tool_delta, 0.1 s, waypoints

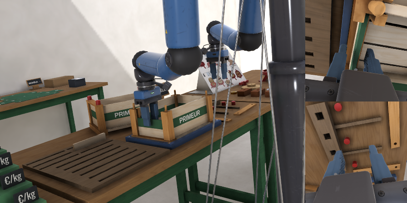R 289 235 1624, 0 100 0, 74 0 -67, 46. L -46 313 1231, 0 100 0, 68 0 73, 34. Base. Camera 383, -2 19 98, 99 13 0

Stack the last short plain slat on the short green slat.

R500499500500500499500 L501486460500500510500 B500500500
